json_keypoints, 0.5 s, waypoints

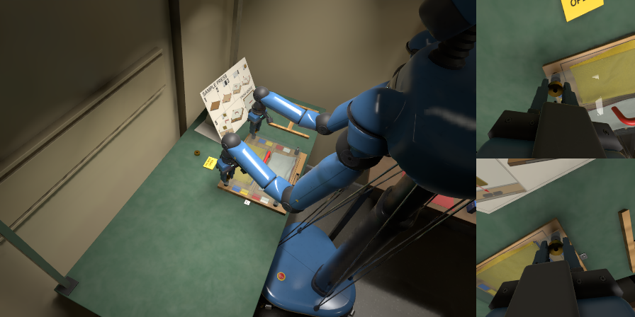R 589 -135 58, 0 0 -100, -7 -100 0, 29. L 493 196 58, 0 1 -100, -24 -97 -1, 29. Base. Camera 44 812 1069, 36 -55 -75, -77 -63 9
{"right": {"points": [589.1, -134.8, 178.3, 590.3, -110.3, 58.3, 587.0, -159.3, 58.3]}, "left": {"points": [492.5, 195.4, 178.3, 487.2, 172.2, 58.1, 499.1, 220.0, 58.5]}, "base": [0.0, 0.0, 0.000]}

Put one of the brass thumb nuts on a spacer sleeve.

{"right": {"points": [588.7, -134.9, 175.9, 588.8, -124.7, 55.9, 587.4, -145.1, 55.9]}, "left": {"points": [493.0, 195.7, 175.6, 490.8, 186.2, 55.6, 495.7, 206.1, 55.7]}, "base": [0.1, 0.0, 0.000]}
